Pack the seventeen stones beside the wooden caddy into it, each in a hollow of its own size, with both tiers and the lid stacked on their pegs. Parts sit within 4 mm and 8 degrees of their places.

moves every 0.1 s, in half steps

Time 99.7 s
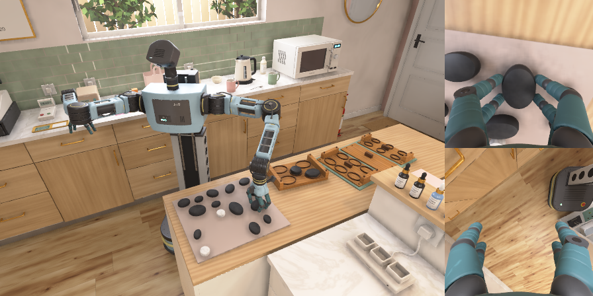C533 R287687597500600500599500485112t519434631i519566631m481566631r481434631e330631534 L536725474500600500552500414048t518532631i519468631m481469631r481531631e555640542

L500484503t500486497i500523494m500522494r500478494
L503468503t500484496i500524493m500523493r500476493
L507444507
L519428518500504500500
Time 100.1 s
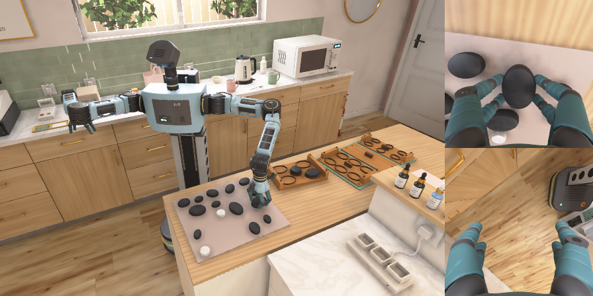C533 R287687597500600500599500485112t519434631i519566631m481566631r481434631e330631534 L536719474500600500552500414045t518531631i519469631m481470631r481530631e556640544

L541430544500508500500m500522494
L567442569500512500500
R500500503 L591452590501516499500
L604458602501518499500
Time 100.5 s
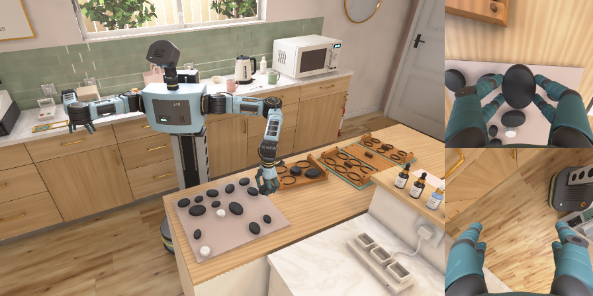C533 R287687597500600500599500485112t519434631i519566631m481566631r481434631e330631534 L548709485500600499545499411045t518530630i519469631m481470631r481530631e560644558

L611470609501520499500
L613482611503520500500
L611490609503520500500
L605496604501520499500e482518589
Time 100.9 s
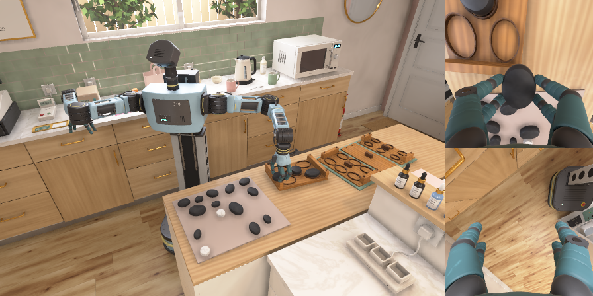C533 R287687597500600500599500485112t519434631i519566631m481566631r481434631e330631534 L566706504499600499534500406045t518530630i519469631m481470631r481530631e559648578

L588510590501516499500e482516572
L568524570501512499500e485514550
L541540544
L520546522501504499500
